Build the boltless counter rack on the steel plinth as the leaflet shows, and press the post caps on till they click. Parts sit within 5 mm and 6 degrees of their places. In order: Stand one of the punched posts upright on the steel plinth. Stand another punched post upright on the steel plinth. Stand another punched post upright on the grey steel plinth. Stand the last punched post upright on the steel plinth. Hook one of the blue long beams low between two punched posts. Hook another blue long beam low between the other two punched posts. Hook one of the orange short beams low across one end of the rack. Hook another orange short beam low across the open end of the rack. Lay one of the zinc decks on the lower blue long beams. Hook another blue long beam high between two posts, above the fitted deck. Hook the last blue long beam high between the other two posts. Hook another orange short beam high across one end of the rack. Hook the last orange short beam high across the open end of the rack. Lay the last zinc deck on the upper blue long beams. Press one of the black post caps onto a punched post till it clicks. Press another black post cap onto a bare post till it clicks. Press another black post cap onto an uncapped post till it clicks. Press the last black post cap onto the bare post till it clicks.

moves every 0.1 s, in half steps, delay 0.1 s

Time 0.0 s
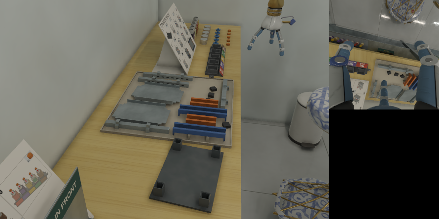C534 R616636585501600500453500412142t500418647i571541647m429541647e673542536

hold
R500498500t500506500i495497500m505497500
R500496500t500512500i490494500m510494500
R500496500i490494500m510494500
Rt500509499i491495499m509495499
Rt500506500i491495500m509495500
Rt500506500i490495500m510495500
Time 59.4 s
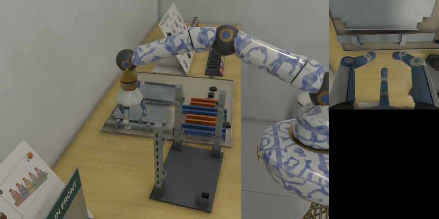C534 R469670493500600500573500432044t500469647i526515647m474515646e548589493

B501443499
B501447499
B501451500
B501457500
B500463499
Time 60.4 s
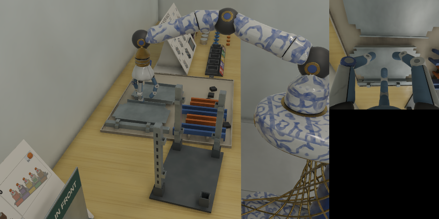C534 R476670535500600500573500432044t500469647i526515647m474515646e555589531

hold
hold
hold
hold
hold
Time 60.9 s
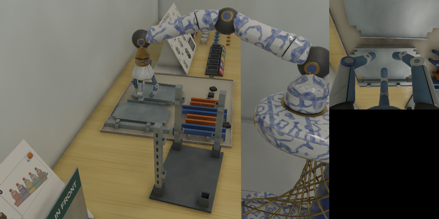C534 R476670534500600500573500432044t500469647i526515647m474515646e555589531

hold
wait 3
R502514492t500502500i497498499m502498500
R503528484t500510497i487492495m512493496
R502532486t500503499i496498499m503498499
R501528494t500510497i488493495m512493495
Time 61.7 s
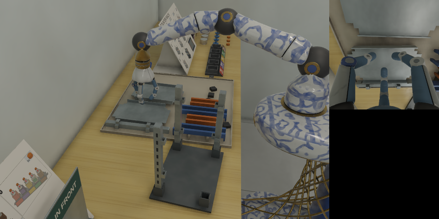C534 R477674532500600500573500432032t500475645i520511645m480512645e555590530

R500526500t500496501i506503502m495503502
R500524500t500496502
R500516500t500494502i508505503
hold
hold
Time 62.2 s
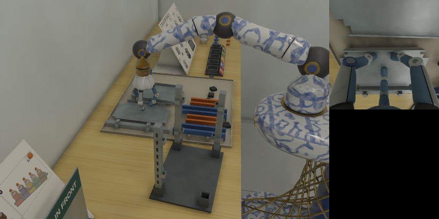C534 R476680532500600500573500432038t500472646i523513646m477513646e554593530

hold
hold
R503498512
R505498522
R507500528
R506500525
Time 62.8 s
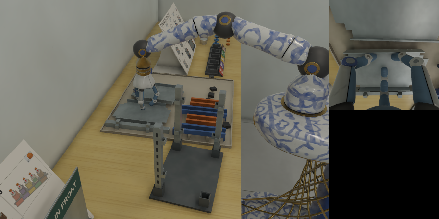C534 R477680535500600500573500432039t500472646i523514646m476514646e555593532

R503500517
Ri502499500
hold
hold
R500482496500498500500i502499501
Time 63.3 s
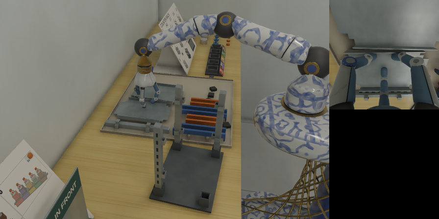C534 R478680538500600500573500432039t500472646i524514646m476514646e555593533

R499466488
R494462466i500500501
R487466443i499501500
R484480417500502500500
R481496400
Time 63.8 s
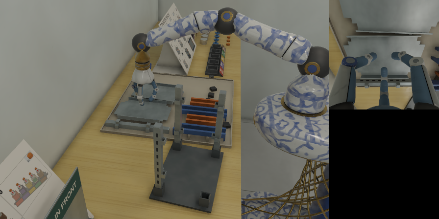C534 R475672526500600500573500432040t500472646i524514647m476514646e554588527

R478502394500502500500
R479504397
R483502410500502500500
R486502431499504502500
R493502463
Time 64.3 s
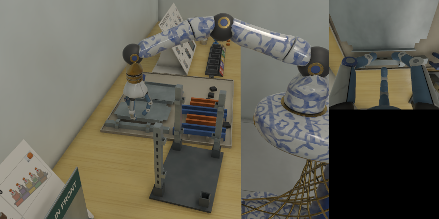C534 R470673501500600501572500430040t500472646i524514647m476514646e548589513

R499500488498500499500
hold
R500500500
hold
hold
hold
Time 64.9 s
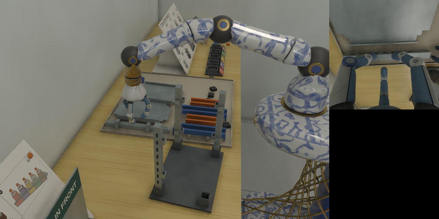C534 R470673499500600500572500430040t500472646i524514647m476514646e548590512

R498514499
R496528500500502500500
R497532501
R500528500
R500524500
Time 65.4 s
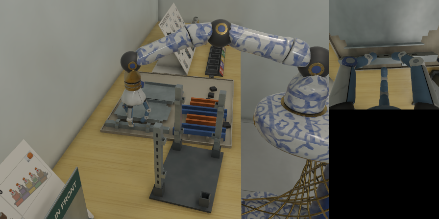C534 R469679499501600500571499430040t500472646i524514647m476514646e546594512

R500524500e497518505
hold
R501504503
hold
R500500500
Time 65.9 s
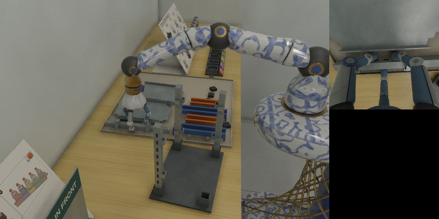C534 R469682499501600500571500429040t500472646i524514647m476514646e546596512

Rm509495500
Rm514492496
Rm517490492
Rm518490490
Rm517490489
Rm517490489
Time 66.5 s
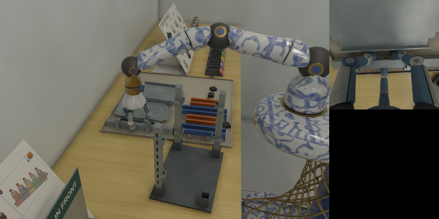C534 R469682499500600500571500429034t500471647i527513647m486508644e546596512

Rt500502500m517491489
Rm517491489
Ri495503499
Rt500503499m516491489
hold
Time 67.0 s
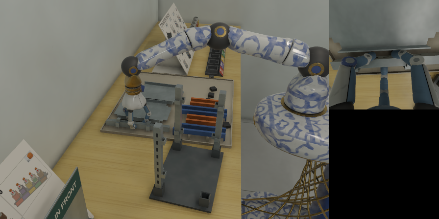C534 R469682499500600500571500429033t500470647i528511647m488507642e546596512

hold
R500486500
R500470500500498500500
R503450499
R507434499
R517416497500496500500
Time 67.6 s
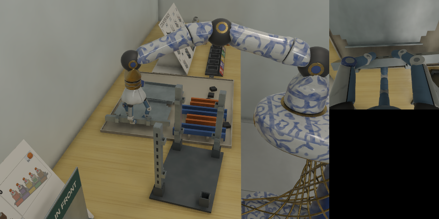C534 R470673499500600500571500430034t500470647i529511647m489507642e548590513

R529406496500494500500
R537398493500492500500
R542394491498488499500
R544392492499488497500
R546394493501488498500
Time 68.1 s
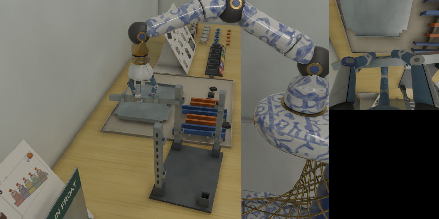C534 R479645497499600500577500436034t500470647i529511647m489507642e558570516

R545394490501488498500e543442507
R544396486499490497500
R544402472
R548412452499500497500
R545432429499508497500
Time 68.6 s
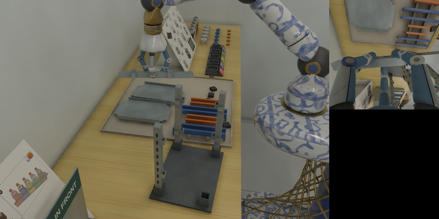C534 R491619490499600500581501441034t500470647i529511647m489507642e570554515

R541452409498516499500
R538468398500520500500
R535476395501522498500
R536480393499524497500
R536482393498524499500
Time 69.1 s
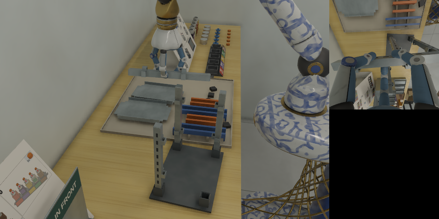C534 R501610463500600501568501427034t500470647i529511647m489507642e573548502

R536484393502522505500
R535490390507522512500
R535500390513522524500
R535510390521520535500
R537520391529520545500e521500410
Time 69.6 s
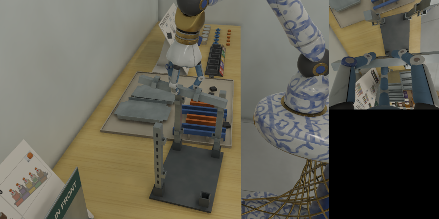C534 R510609434484598513550519416034t500470647i529511647m489507642e577544484

R535526390533520551500
R532530391536518555500
R532532391538516556500
R535538404536512559500
R537544427535506561500
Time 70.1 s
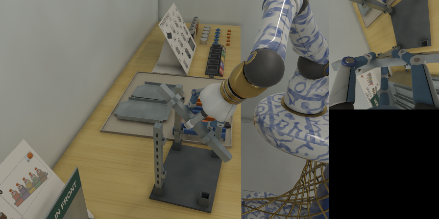C534 R518617406445569547515564425034t500470647i530511647m489507642e581555451

R540550459534496563500
R540558486534484563500
R539562507533478560500
R538564518530476554500e537542442
R527566517521482539500e543544443
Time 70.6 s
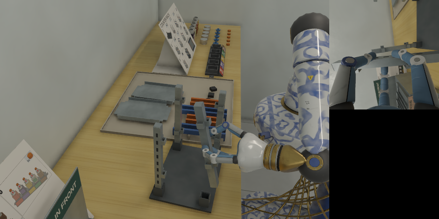C534 R528631402414512549481582447034t500470647i530511647m489508642e590568430

R516560512512490521500e531544455
R506536505506496510500
R501512503
hold
hold
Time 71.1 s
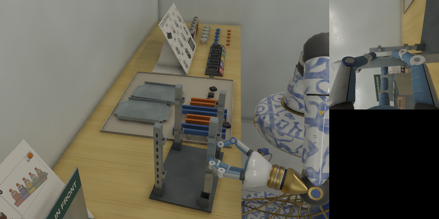C534 R530639403411500545475583451034t500470647i530511647m489508642e594574424

hold
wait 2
R496504498495502502500
R491510496492504503500
R493514497495504502500
R498514499
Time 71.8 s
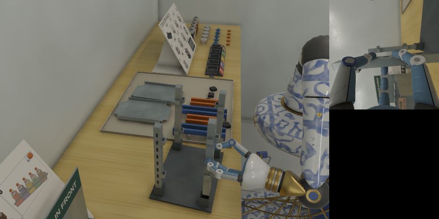C534 R528641402412500547472581448034t500470647i530511647m489508642e593577423

R500518500
R500522500
R500528500
R500530500
R500526500
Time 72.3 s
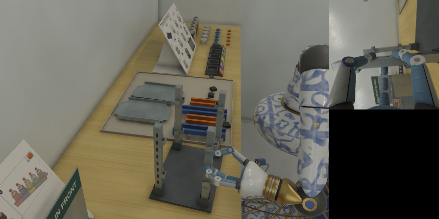C534 R528648402412500548472581448034t500470647i530511647m489507642e592582421

R502520501
R502510501
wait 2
Rt500501500i497502500m508495496
Rt500501500i500501500m501500500
Rt500499500i501501500m499501500
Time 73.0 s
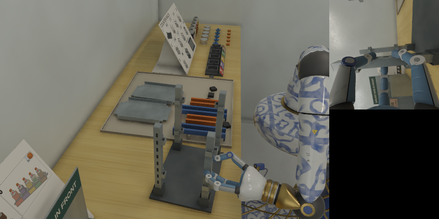C534 R528651402412500547472581448034t500470647i530510647m488508643e592584420

Rt500498500i502501500m499501500
Ri502502500
hold
Rm500500499
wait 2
R512500497e514500494
R528496491498502499500e530496488
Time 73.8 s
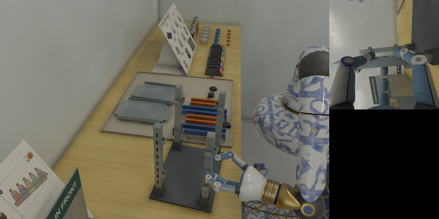C534 R529651402412500547472581448039t500468647i532512647m486509642e593584419

R542478482491506491500t500501500e529472499
R542456478480510482500i499500500m499501501
R531428482466516470500t500502500i496501500m492504503
R518406486453522460500i495501500m490505504
R507404495448524455500i495502499m490505503
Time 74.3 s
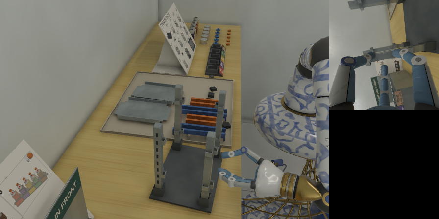C534 R538640398419525553480573435040t500469647i530513647m483511644e597567427

R498410499448526455500
R492420503449526453500m496502501
R487430505449524453500
R479440512448524455500
R474450517448526455500
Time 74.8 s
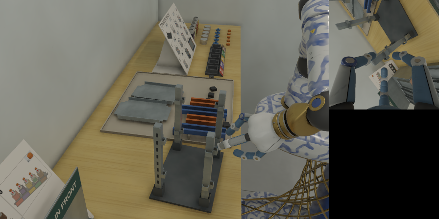C534 R538620398453577543486541410044t500470647i526515646m475515646e591549448

R465466523449524453500
R458480528449524453500
R455490529453522460500
R460496527461518466500
R476498517476512480500
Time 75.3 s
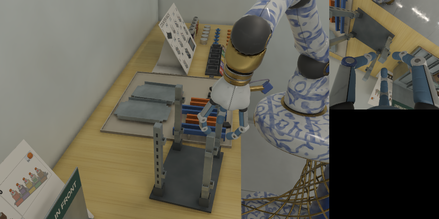C534 R530614403494600507475506403044t500470647i526515646m474515646e581546466

R490500506490504493500
R499500502
hold
hold
hold
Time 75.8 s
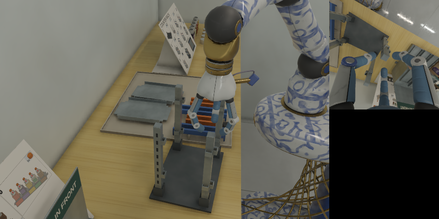C534 R528614404500600500472500404044t500470647i526515646m474515646e580546468

hold
R499514502t500505499i496498500m504498500
R498530504
R498532504500502500500m504498500
R499528502t500503499i497499499m503498499
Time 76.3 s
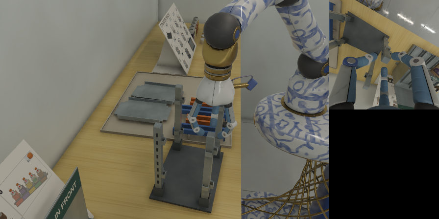C534 R528619405500600500472500404036t500474646i523513646m478513646e579547468

R500528500t500512496i486492494m514492494
R500526500t500502499i497499499m503498499
R500514500t500508497i489494495m512493495
Rt500494502i505504503m494504503
Rt500495502i505504503m493505503
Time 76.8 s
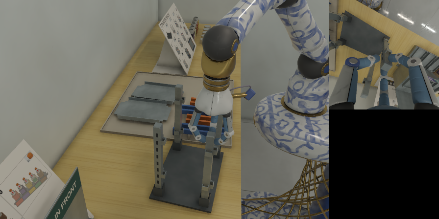C534 R528624405500600500471500404021t500482644i517509644m484508644e578547468

Ri506506504m492507504
Rt500499502i502502502m498502502
R499500502t500503501i496498500m504497500
Rt500504500i495496499m506496499
Rt500506500i495496499m506496499
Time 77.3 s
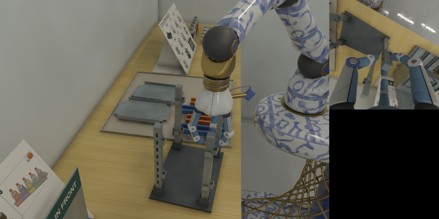C534 R527624405500600500471500404028t500479647i519512647m481511647e578547468

Rt500505500i495497500m505497500
Rt500505500i496498500m505497500
Rt500505500i500501500m501500500
Rt500505500
Rt500505500i500501499m500501499
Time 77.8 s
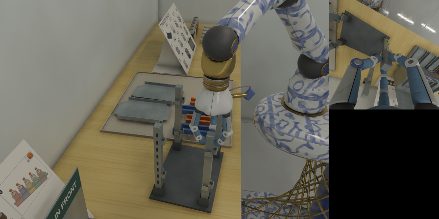C534 R527624405500600500471500404019t500486647i518510647m484509647e578547468

Rt500505500
Rt500505500
R500498500t500502500m501499500
Rt500507496i489494495m512493494
Rt500515490i478487487m523487486
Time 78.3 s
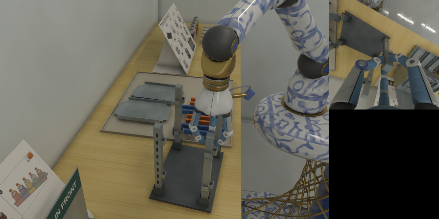C534 R527624405500600500471500404015t500492647i517510646m484509647e578547468

Rt500520487i473484482m527485481
hold
Rt500517489i473488483m527488482
Rt500516489i473488482m527488482
Ri472488481m528488481
Rt500517488i471488481
Ri471488480m529487480
R502498501i470488480m529487479
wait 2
R499486502
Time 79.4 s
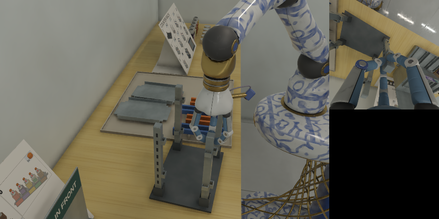C534 R528624405500600500471500404008t500496644i516506645m486506645e578547468

R500474500
R500464500
R500456500503502499500
R502460501503512499500i469489479m530488479
R502470501500526500500
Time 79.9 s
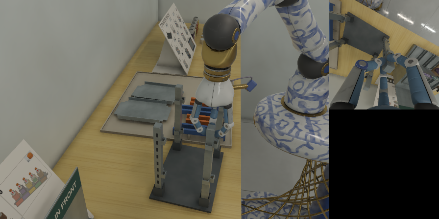C534 R527616405500600501470501405008t500496644i516507645m486506645e579547467

R503482499500550500500
R504492497500570500500
R502496496500580500500
R503496499500584500500t500515490
R503496499499582502500
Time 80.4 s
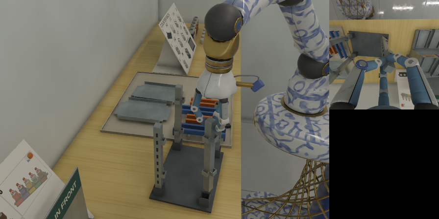C534 R528613404500600501422501437008t500496644i515507645m486506645e582546465

R502496496499582502500
R502498496500584500500
R499500497500584500500i468488478m531488478
R499500497500582500500
R500498496500582500500
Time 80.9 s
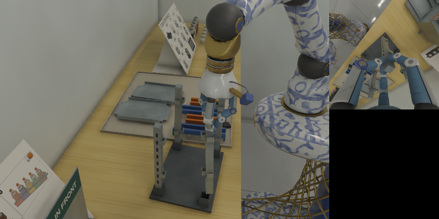C534 R528612404500600501401500511008t500496644i515507645m486506645e585545462

R499498497500582500500e501504494
R499498497500582500500
R496498498499584502500
R496498498499584502500t500514491i468489477m532489478
R498498499500582500500
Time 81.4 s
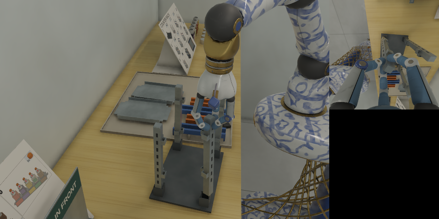C534 R528612403500600501438499579008t500496644i515507645m486506645e586546459

R497500501500582500500
R496500500500584500500
R496498500500580500500
R497498501500568500500
R498498499500552500500
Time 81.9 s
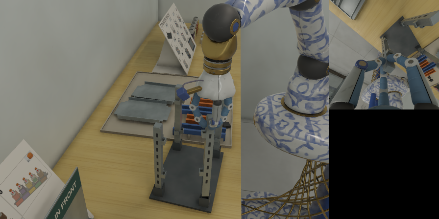C534 R527612403501600501510499600008t500496644i515507645m486506645e587547457

R500498500500530500500t500513492i467489477m533489477
hold
hold
hold
hold
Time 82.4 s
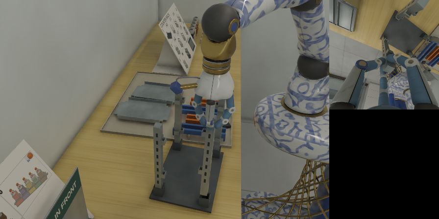C534 R527612403501600501528499596008t500496644i515507645m486506645e587547456

hold
hold
R502504496504498500500
R502512492508496497500
R502518492508496497500t500512493
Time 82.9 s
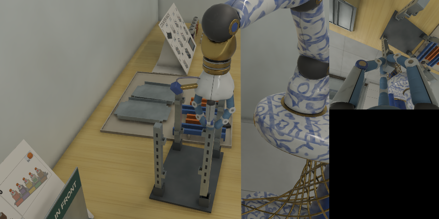C534 R527613402501600503527497596008t500496644i515507645m486506645e586548454

R500518496
R503518499
R502522501
R500528500500498500500
R500532500
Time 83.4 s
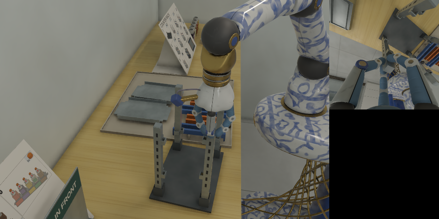C534 R527619401502600506526494596008t500495644i515507645m486506645e586550453

R500526500500500500500
R500518500
R500510500t500511493i466489476m534490476
hold
Ri467490477m533490477
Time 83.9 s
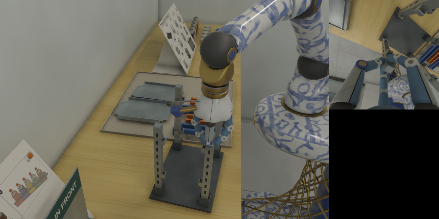C534 R527625401502600506525494597008t500495644i515507645m486506645e585550452

hold
Rt500508495i475489484m524490484
Rt500503499i490497496m510497496
Rt500499500i500501500m500501500
Rt500499500i501501500m499501500
Rt500498500i501501500m499501500
Rt500498500i501501500m499501500
Rt500492500i504503500m496504500
Rt500485501i509507500m491507500
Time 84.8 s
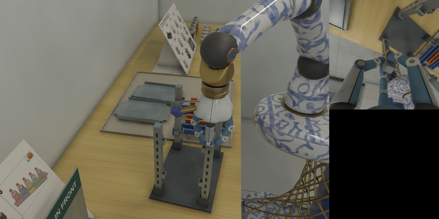C534 R527625401502600506525494597015t500492645i518508646m483507646e585550452

Rt500485502i508507501m492507501
Ri504504501m496504501
Rt500495501i500501501m501501501
Ri497499500m502499500
Ri496498500m502499500
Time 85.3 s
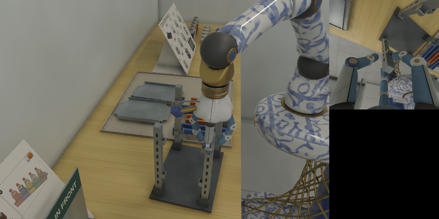C534 R527625401502600506525494597037t500476647i525514647m477513647e585550452

hold
hold
hold
hold
hold
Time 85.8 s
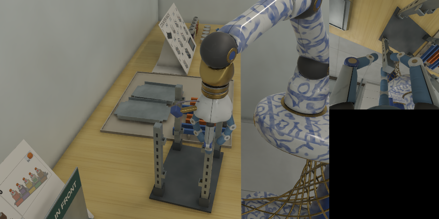C534 R527625401502600506525494597034t500476647i521512646m478513647e585550452

hold
R500484500
R499466502500498500500
R501452516498488499500
R501448536498476499500
R501462567499458497500
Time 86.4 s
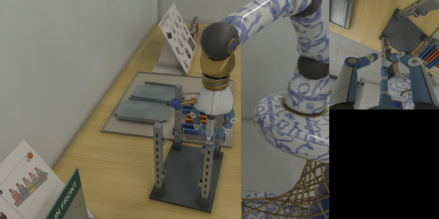C534 R527617403502600505519495598034t500475647i521512646m478513647e587547456

R502484597500442496500
R502494612500436496500
R503498614500436496500
R502500612500436496500
R502498607500434496500
